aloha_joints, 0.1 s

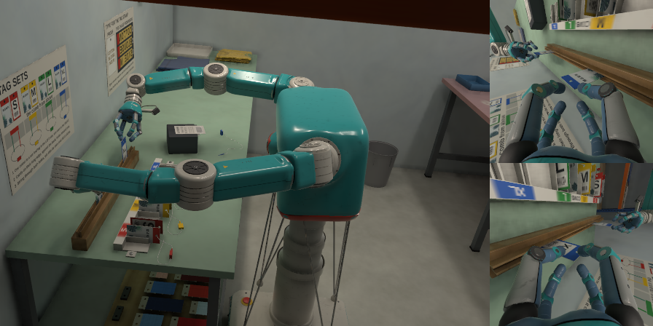R joints 94 33 -93 35 -15 71 141, 645 -80 128, -3 83 -56, 74 39 55, 29, tips 0 -21 123, 22 0 123, 0 21 123, -21 0 123. L joints 83 49 -67 37 -36 82 140, 648 250 146, 9 -83 -55, -72 33 -61, 30, tips 0 22 123, 21 0 123, 0 -21 123, -21 0 123. Torso joints 315. Base. Camera 227 1302 788, 0 -89 -46, -100 -5 8
[1.449, 0.860, -1.166, 0.647, -0.633, 1.424, 2.437, 0.24, 0.000, 0.022, 0.123, 0.021, 0.000, 0.123, 0.000, -0.021, 0.123, -0.021, 0.000, 0.123, 1.645, 0.577, -1.626, 0.609, -0.255, 1.244, 2.466, 0.23, 0.000, -0.021, 0.123, 0.022, 0.000, 0.123, 0.000, 0.021, 0.123, -0.021, 0.000, 0.123, 0.315, 0.000, 0.000, 0.000]

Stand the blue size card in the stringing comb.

[1.449, 0.859, -1.166, 0.647, -0.632, 1.424, 2.437, 0.24, 0.000, 0.022, 0.123, 0.022, 0.000, 0.123, 0.000, -0.022, 0.123, -0.021, 0.000, 0.123, 1.635, 0.552, -1.624, 0.596, -0.256, 1.228, 2.460, 0.24, 0.000, -0.022, 0.123, 0.022, 0.000, 0.123, 0.000, 0.022, 0.123, -0.021, 0.000, 0.123, 0.315, 0.000, 0.000, 0.000]
